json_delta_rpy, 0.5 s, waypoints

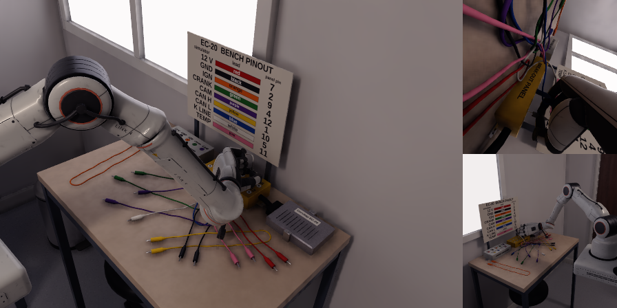R 825 -180 77, 95 -14 -28, 14 99 1, 0, tips 22 54 154, 26 78 157, 9 64 89, -14 62 79, -31 59 72. Base. Camera 54 -709 778, 64 52 -57, 66 -75 6

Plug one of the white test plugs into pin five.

{"arm": {"position": {"x": -2.2, "y": -0.8, "z": -8.4}, "rotation": {"roll": 0.1, "pitch": 0.2, "yaw": 0.0}, "thumb": {"thumb_x": 5.6, "thumb_y": 26.3, "thumb_z": -15.1}, "index": {"index_x": 5.5, "index_y": -25.0, "index_z": -16.8}, "middle": {"middle_x": 0.0, "middle_y": 0.0, "middle_z": 0.1}, "ring": {"ring_x": -0.3, "ring_y": 0.2, "ring_z": -0.5}, "little": {"little_x": 0.7, "little_y": -0.1, "little_z": 0.4}}}
